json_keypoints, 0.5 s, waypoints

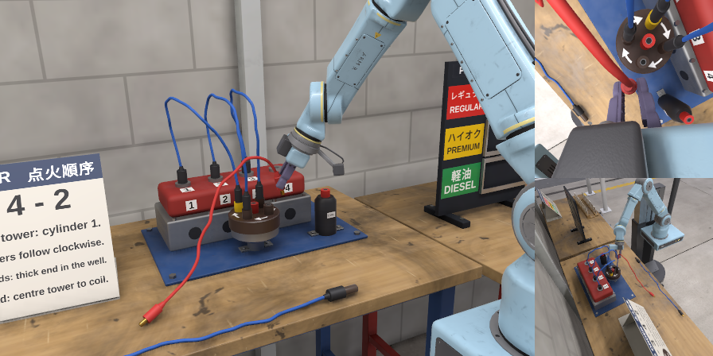R 233 -518 187, 41 -28 -87, -35 -93 13, 16. Base. Camera 615 354 489, -36 -89 -29, -92 38 -4
{"arm": {"points": [183.3, -484.7, 290.8, 239.2, -501.2, 184.3, 226.5, -534.9, 189.1]}, "base": [0.0, 0.0, 0.000]}

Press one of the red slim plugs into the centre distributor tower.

{"arm": {"points": [196.2, -545.4, 256.3, 270.9, -575.1, 166.6, 261.4, -592.7, 166.8]}, "base": [-0.1, 0.0, 0.000]}
